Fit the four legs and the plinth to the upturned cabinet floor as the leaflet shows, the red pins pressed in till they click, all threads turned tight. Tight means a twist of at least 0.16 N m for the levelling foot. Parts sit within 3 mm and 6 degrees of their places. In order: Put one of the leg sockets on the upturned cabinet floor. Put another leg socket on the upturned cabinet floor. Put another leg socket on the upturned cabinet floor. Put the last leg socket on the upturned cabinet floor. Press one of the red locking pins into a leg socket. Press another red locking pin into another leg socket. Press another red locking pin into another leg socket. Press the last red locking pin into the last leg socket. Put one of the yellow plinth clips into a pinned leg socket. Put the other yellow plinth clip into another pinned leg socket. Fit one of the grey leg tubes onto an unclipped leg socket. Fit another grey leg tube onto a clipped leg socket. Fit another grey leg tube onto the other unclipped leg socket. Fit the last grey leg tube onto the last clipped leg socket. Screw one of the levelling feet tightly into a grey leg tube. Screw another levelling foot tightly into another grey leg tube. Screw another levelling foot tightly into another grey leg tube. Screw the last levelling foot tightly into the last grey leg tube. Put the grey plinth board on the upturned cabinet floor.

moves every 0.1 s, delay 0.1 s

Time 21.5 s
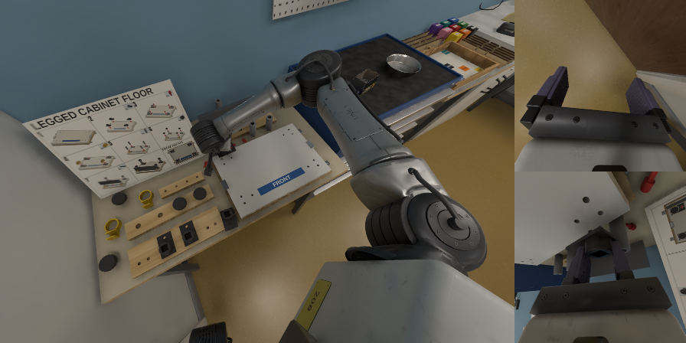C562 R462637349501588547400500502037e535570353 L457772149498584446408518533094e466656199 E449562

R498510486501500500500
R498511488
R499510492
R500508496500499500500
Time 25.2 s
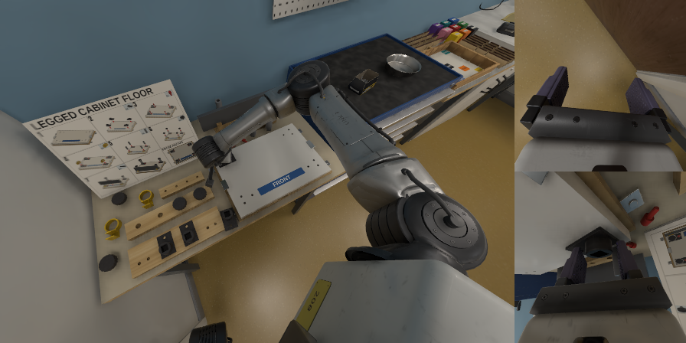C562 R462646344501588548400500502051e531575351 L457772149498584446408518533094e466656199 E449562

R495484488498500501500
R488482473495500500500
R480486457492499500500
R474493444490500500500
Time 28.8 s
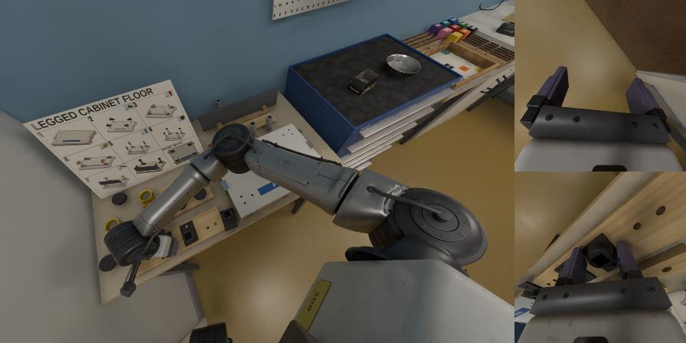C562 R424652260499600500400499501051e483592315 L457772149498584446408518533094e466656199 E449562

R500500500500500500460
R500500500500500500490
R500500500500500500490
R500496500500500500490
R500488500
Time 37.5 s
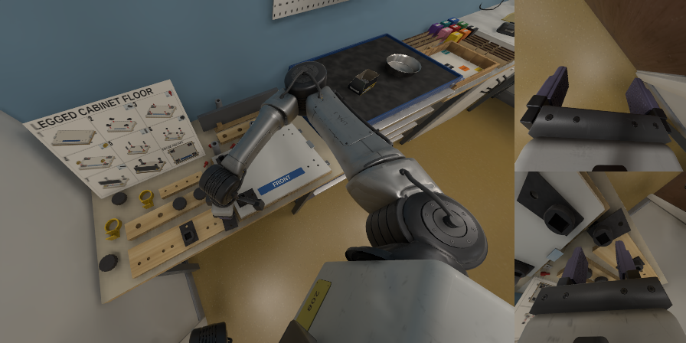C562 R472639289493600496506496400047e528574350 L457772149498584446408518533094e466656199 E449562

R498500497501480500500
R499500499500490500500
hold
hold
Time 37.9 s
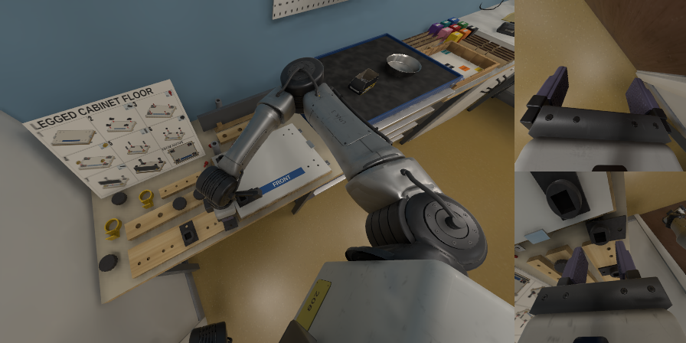C562 R471639288493600495538498407047e525572350 L457772149498584446408518533094e466656200 E449562

hold
R500505500500500500504
R500511500500500499500
R500518499
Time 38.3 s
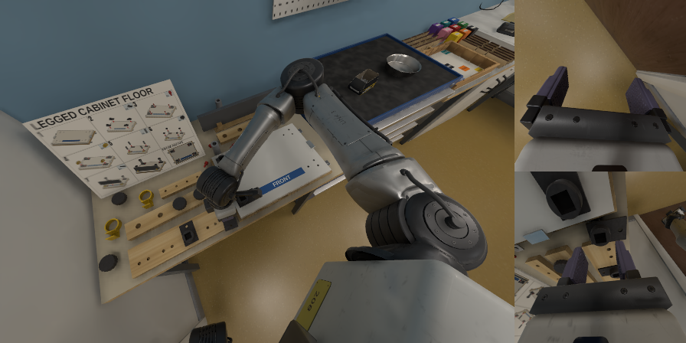C562 R471641288494600495538498407048e525573350 L457772149498584446408518533094e466656200 E449562

R500521499
R501521499501500500500
R501519499
R500514500
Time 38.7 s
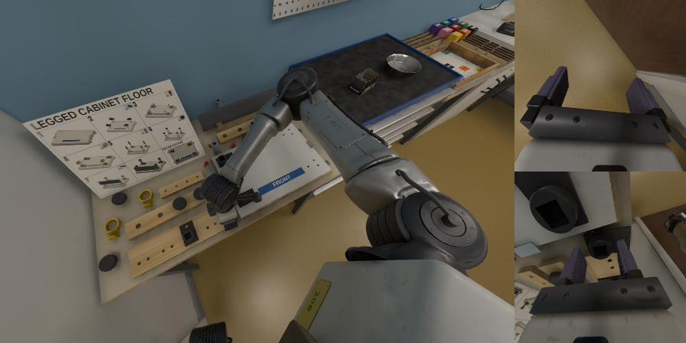C562 R471650287494600496538499407051e524579349 L457772149498584446408518533094e466656200 E449562

R500509500
R500504500
hold
hold
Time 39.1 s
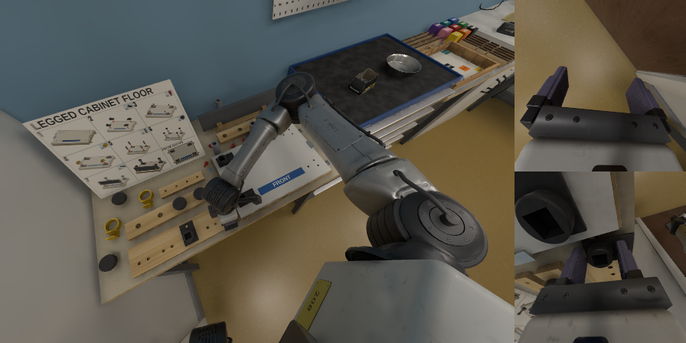C562 R471652287494600496538499407051e524580348 L457772149498584446408518533094e466656200 E449562

R500500500500500500460
R500500500500500500460
R500500500500501500460
hold
R500500500500500500460
R500500500500499500462
R500499500
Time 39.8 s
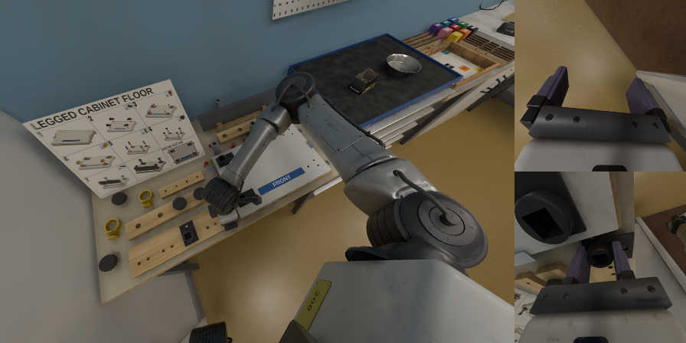C562 R471652287494600496537499407037e524580348 L457772149498584446408518533094e466656200 E449562

R500493500
R500484501
R503473503500502500500
R509466507500505499500
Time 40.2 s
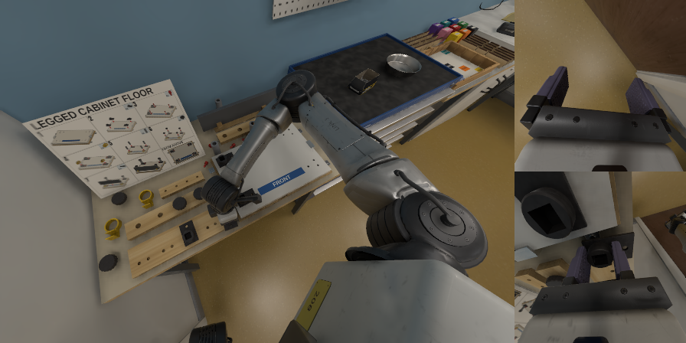C562 R471649287494600496538499407037e524579349 L457772149498584446408518533094e466656200 E449562

R523471516500512499500
R537483526500519499500e550487514
R549493534499524498500e567494513
R555498538499526498500e576497507
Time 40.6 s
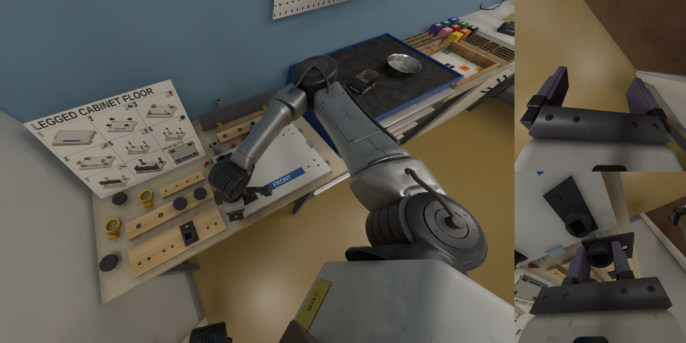C562 R482637296494600497517498402037e545571355 L457772149498584446408518533094e466656199 E449562

R557500539500528498500e583500501
R556500538500528498500e584500493
R555501538500528498500e584500485
R556500539500528498500e583500476
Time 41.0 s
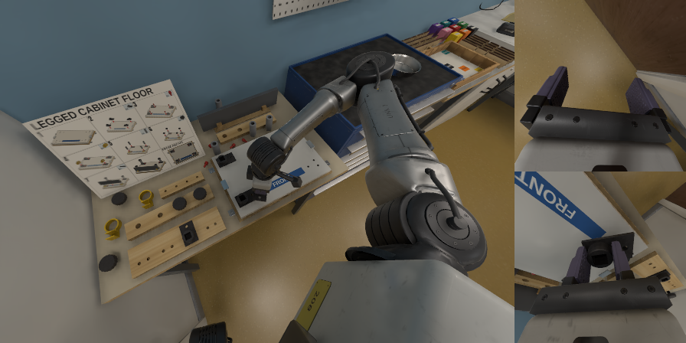C562 R506637312496600498477497403037e581571352 L457772149498584446408518533094e466656200 E449562

R556500539500528498500
R556500539500528498500
R556500539501528498500
R555500539501527498500
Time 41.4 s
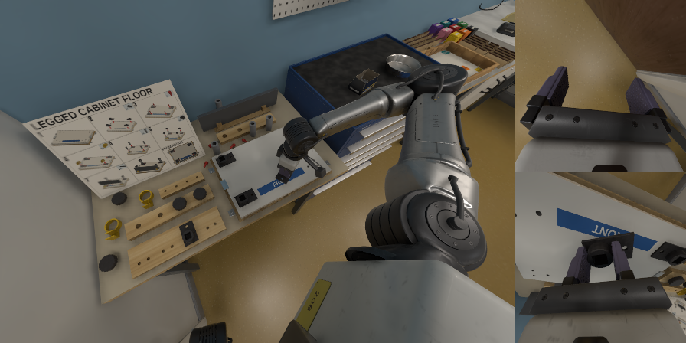C562 R527637327498600499443498418037e606571342 L457772149498584446408518533094e466656199 E449562

R551500536500526498500e545503460
R545501532500523499500e534504466
R531504522500516499500e520503478
R518506512500509499500
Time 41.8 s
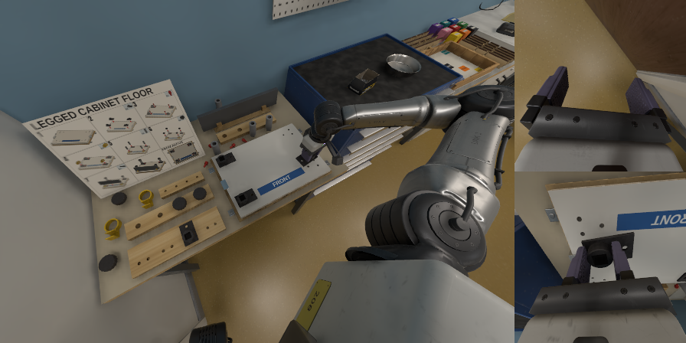C562 R549637343499600500417499445037e626572325 L457772149498584446408519533094e466656200 E449562

R506504505
R501502502
hold
hold
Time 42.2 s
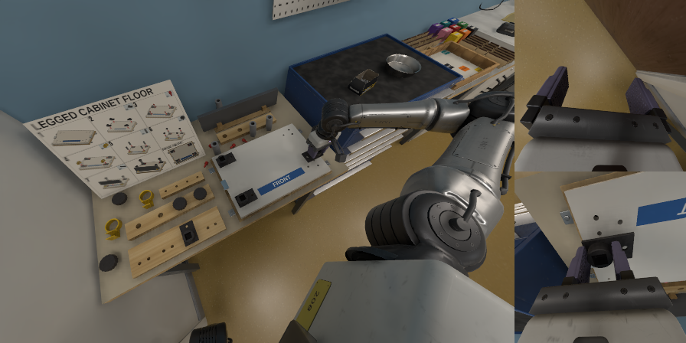C562 R553639346500600500413500452037e629573322 L457772149498584446408518533094e466656199 E449562

R501501498
R503504495
R505507491500501500500
R506509489
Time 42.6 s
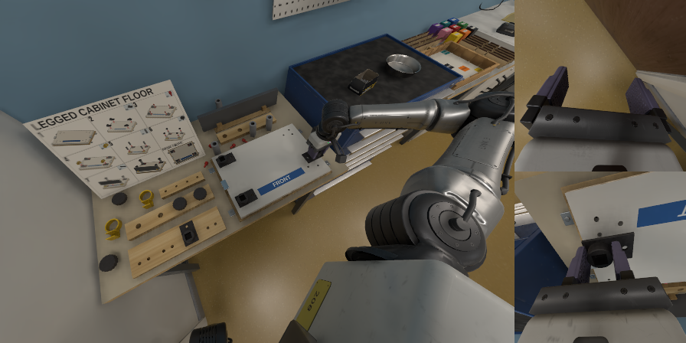C562 R554640345500600500413500452037e630572321 L457772149498584446408518533094e466656199 E449562

R505510490
R504510493
R502507497
R501505499
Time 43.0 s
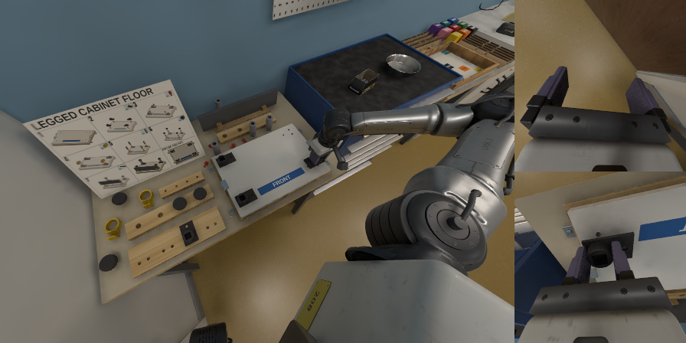C562 R556644341500600500412500452037e631572320 L457772149498584446408518533094e466656199 E449562

hold
hold
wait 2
R499500500
R499502500
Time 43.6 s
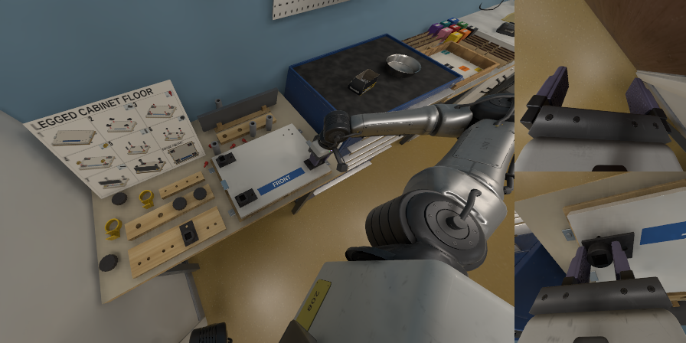C562 R556645341500600500412500452037e630572320 L457772149498584446408518533094e466656199 E449562

R500504500
R500504500
R500504500
R500505500
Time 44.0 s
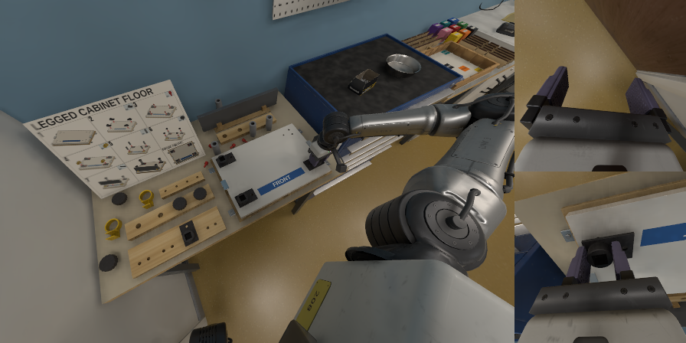C562 R556647341500600500412500452037e630572321 L457772149498584446408518533094e466656199 E449562

R500505500
R500504500
R500504500
R500505500
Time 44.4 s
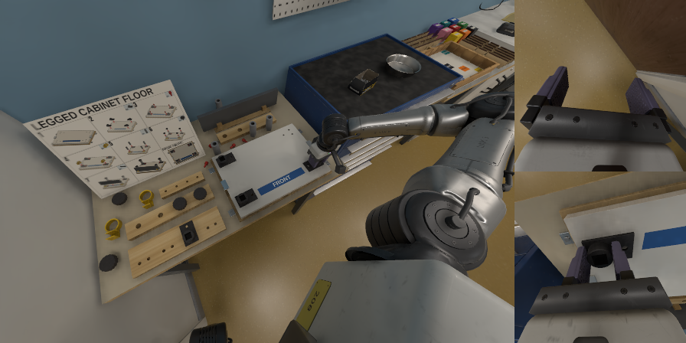C562 R556648341500600500412500452037e629572322 L457772149498584446408518533094e466656199 E449562

R500507500
R499500500
R500500500
hold
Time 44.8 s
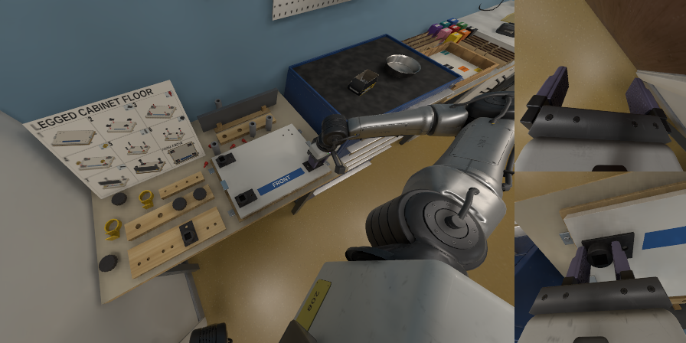C562 R556649341500600500412500452037e629572322 L457773149498584446408519533094e466656199 E449562

R500500500
hold
hold
R500500500500500500514
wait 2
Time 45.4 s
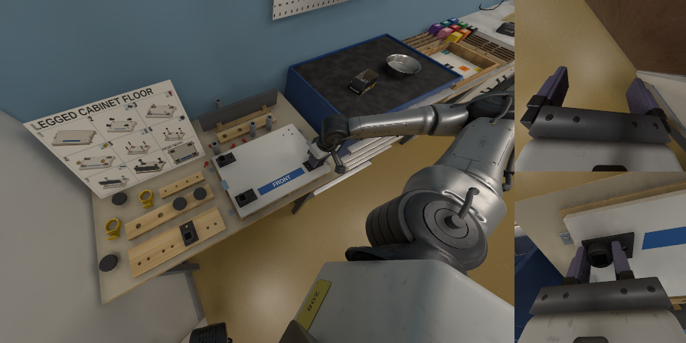C562 R556648341500600500412500452037e629572322 L457772149498584446408518533094e466656199 E449562

hold
hold
hold
hold
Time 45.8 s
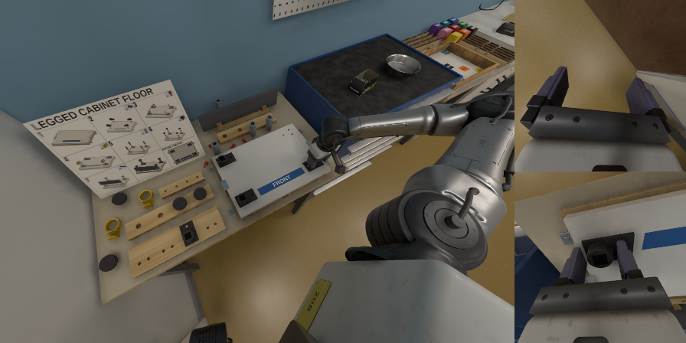C562 R556648341500600500412500452051e629572322 L457772149498584446408518533094e466656199 E449562

R498495499
R496488498
R485483491
R470482482
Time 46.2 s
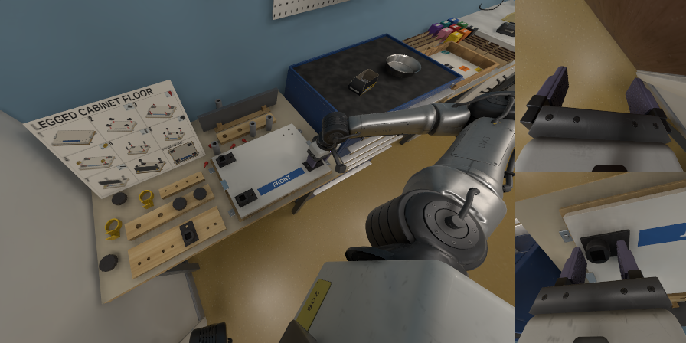C562 R554644339500600500412500452051e629572322 L457772149498584446408519533094e466656199 E449562

R454487473
R444493468
R441498465
R440499463e425500549
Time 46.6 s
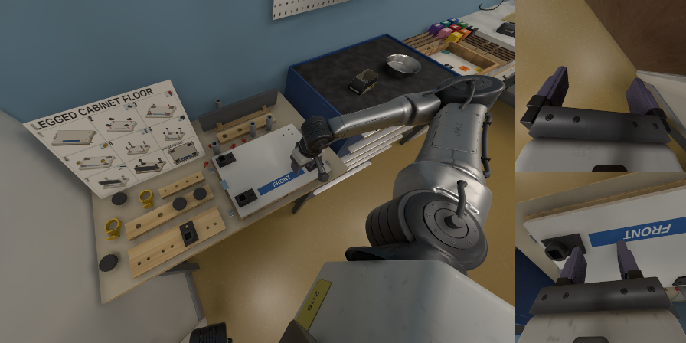C562 R535640328500600500412500452051e616572335 L457772149498584446408518533094e466656199 E449562

R440499463
R440498464
R440499464
R440499463e409503513
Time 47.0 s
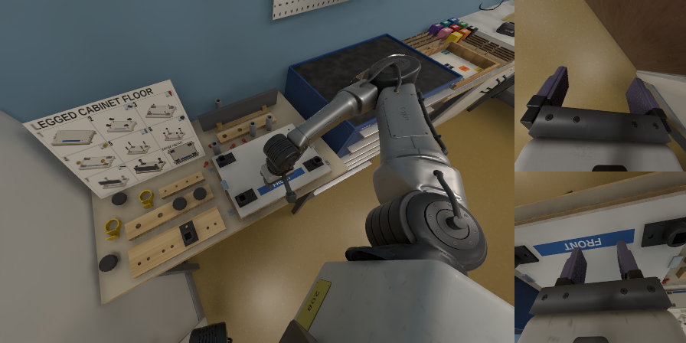C562 R510640312501600500412501452051e581572352 L457772149498584446408518533094e466656199 E449562

R439499463e410501504
R439499464500500501500e415503495
R440498464e420503487
R440498463e425504481
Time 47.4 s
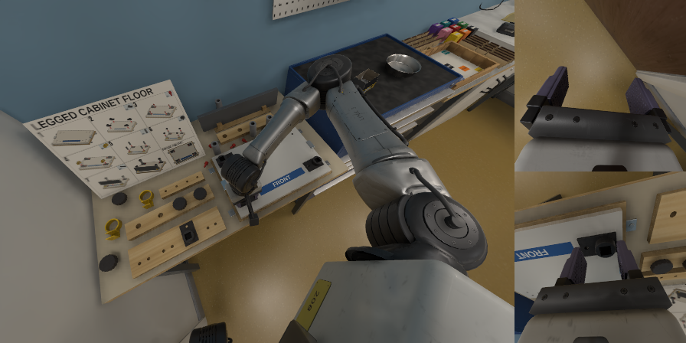C562 R484639297500600500412500452051e543573354 L457772149498584446408518533094e466656199 E449562

R440499464e430505475
R440499464e435503471
R441498465
R443499466
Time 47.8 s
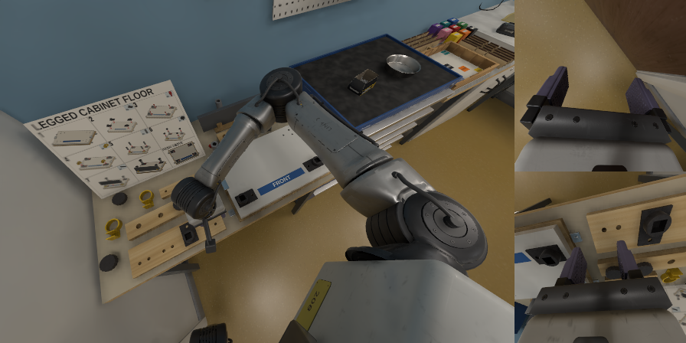C562 R459639281500600500412500452051e512575344 L457773149498584446408519533094e466656199 E449562

R454499472
R468499482
R483499492
R494500498
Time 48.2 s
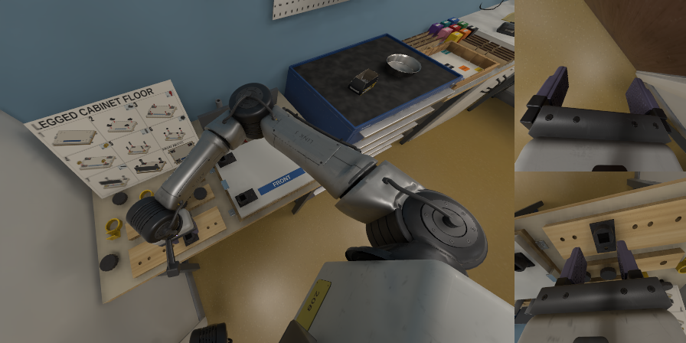C562 R441638270500600500412500452051e495576331 L457772149497584446408518533094e466656199 E449562

hold
hold
R500501501
R500505501
R500511500
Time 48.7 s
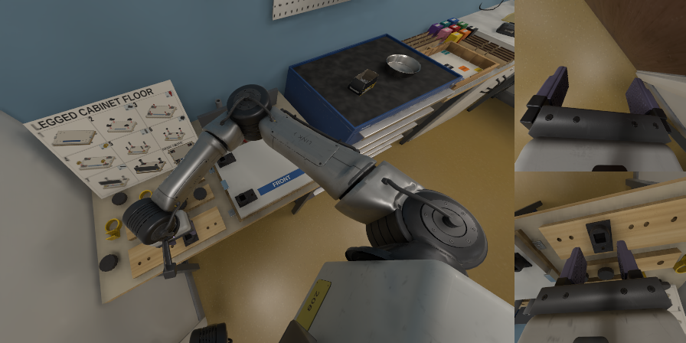C562 R441639270500600500412500452051e493576330 L457772149498584446408518533094e466656199 E449562

R500518500
R500522499
R501522499
R501519500
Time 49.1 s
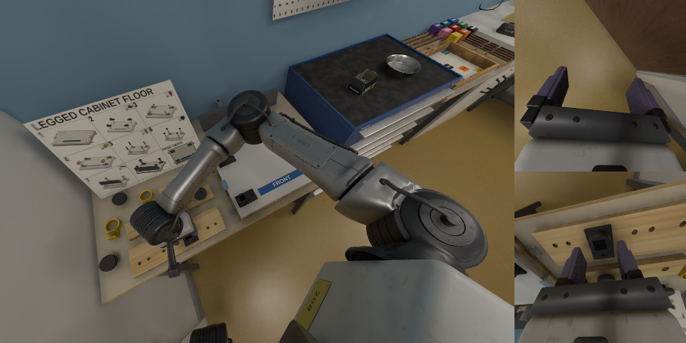C562 R441645270500600500412500452051e493580329 L457772149498584446408518533094e466656199 E449562

R500514500
R500509500
R499504500
R500502500
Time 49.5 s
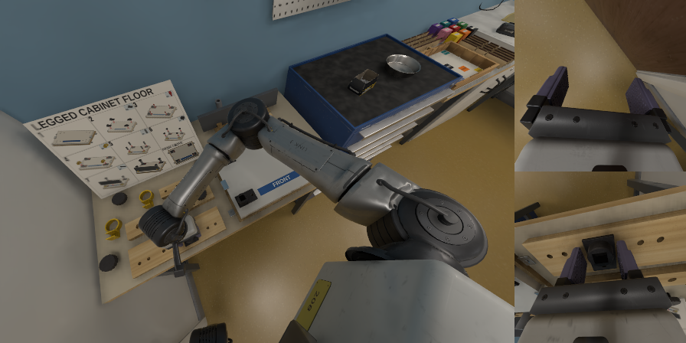C562 R441652270500600500412500452051e493584328 L457772149498584446408518533094e466656199 E449562

hold
hold
R500500500500499500460
R500500500500499500460
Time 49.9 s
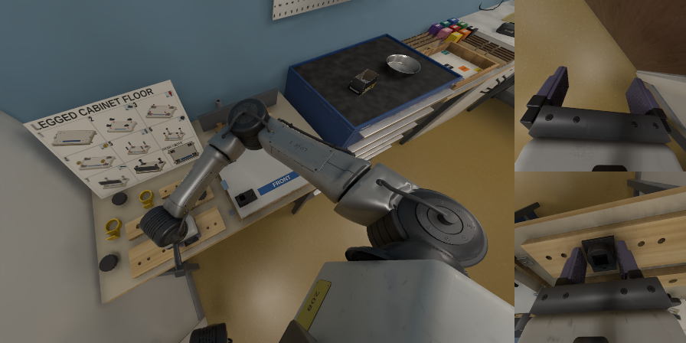C562 R441652270500600500412500452051e493584328 L457773149498584446408518533094e466656199 E449562

R500500500500500500460
R500499500500500500460
R500499500500500500462
hold
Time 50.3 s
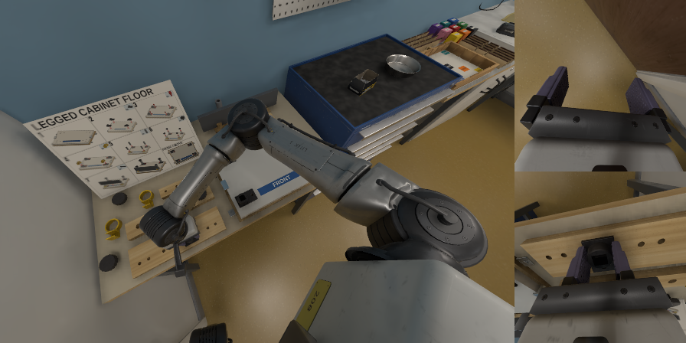C562 R441652269500600500413500451037e493584328 L457772149498584446408518533094e466656199 E449562

R500499501
R500493501500501500500
R501485503500504500500
R506479510500513500500
R511477519500523500500
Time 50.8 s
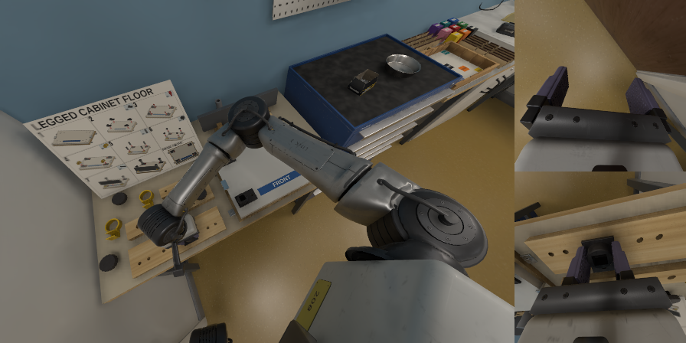C562 R441649270500600500411500454037e494583329 L457772149498584446408518533094e466656199 E449562

R517484528500533500500
R521492534500540500500
R522496536500544500500e535498524
R522496536500545500500e535496522
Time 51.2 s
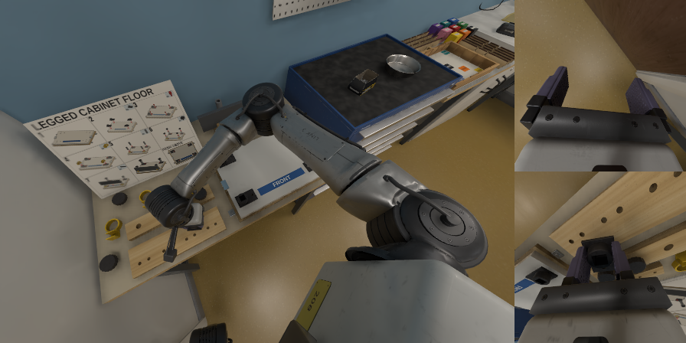C562 R447642281499600500400499497037e504579338 L457773149498584446408518533094e466656199 E449562

R522496536500544500500e536497520
R522497536500544500500e537499518
R522496536500545500500e539499517
R522496535499545500500e538500514
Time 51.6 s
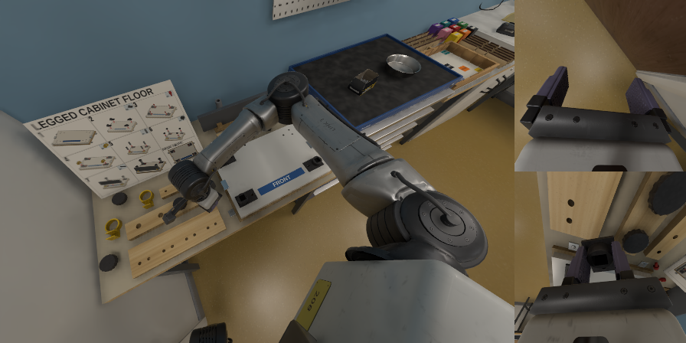C562 R457641296499600500419499559037e519578347 L457772149498584446408518533094e466656199 E449562

R522496536499544500500e538499512
R522496536500544499500e536497510
R522496536500544499500
R521496536500545500500
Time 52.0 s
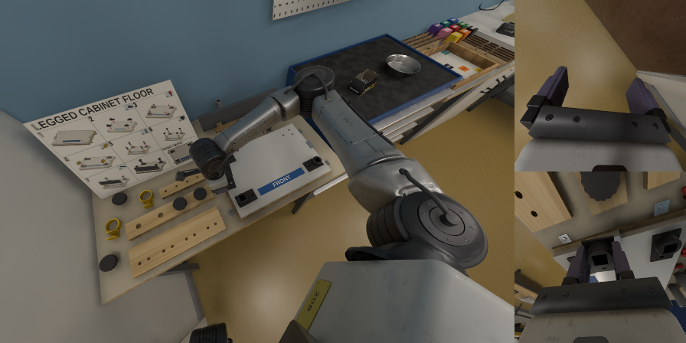C562 R466639312500600500472500596037e536578352 L457773149498584446408518533094e466656199 E449562

R522497536500545500500
R522497536500544500500
R522496536500544500500
R522496536500544500500e532494501
